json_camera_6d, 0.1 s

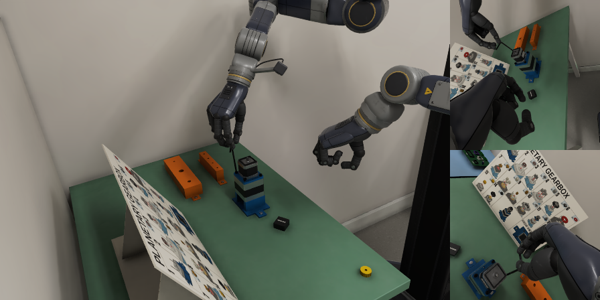R 19 -22 882, 9 87 49, -64 42 -64, 9, tips 15 35 125, 24 59 126, 7 59 125, -10 40 66, -21 39 60. L 248 42 797, 9 88 47, 87 16 -46, 7, tips 17 -32 106, 18 -63 108, 7 -43 74, -10 -40 66, -21 -39 59. Base. Camera 607, -9 -88 -47
{"right": {"position": [0.019, -0.022, 0.882], "rotation": [0.760, 0.259, -0.595, -0.644, 0.421, -0.639], "gripper": 0.009, "thumb": [0.015, 0.035, 0.125], "index": [0.024, 0.059, 0.126], "middle": [0.007, 0.059, 0.125], "ring": [-0.010, 0.040, 0.066], "little": [-0.021, 0.039, 0.060]}, "left": {"position": [0.248, 0.042, 0.797], "rotation": [0.481, -0.453, 0.750, 0.872, 0.161, -0.462], "gripper": 0.007, "thumb": [0.017, -0.032, 0.106], "index": [0.018, -0.063, 0.108], "middle": [0.007, -0.043, 0.074], "ring": [-0.010, -0.040, 0.066], "little": [-0.021, -0.039, 0.059]}, "base": [0.000, 0.000, 0.000]}

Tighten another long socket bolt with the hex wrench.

{"right": {"position": [0.018, -0.023, 0.883], "rotation": [0.909, 0.124, -0.399, -0.407, 0.470, -0.783], "gripper": 0.009, "thumb": [0.015, 0.035, 0.124], "index": [0.024, 0.059, 0.125], "middle": [0.007, 0.059, 0.125], "ring": [-0.010, 0.041, 0.065], "little": [-0.021, 0.040, 0.059]}, "left": {"position": [0.248, 0.042, 0.797], "rotation": [0.482, -0.453, 0.750, 0.872, 0.161, -0.462], "gripper": 0.007, "thumb": [0.017, -0.032, 0.106], "index": [0.018, -0.062, 0.108], "middle": [0.007, -0.043, 0.074], "ring": [-0.010, -0.040, 0.066], "little": [-0.021, -0.039, 0.058]}, "base": [0.000, 0.000, 0.000]}
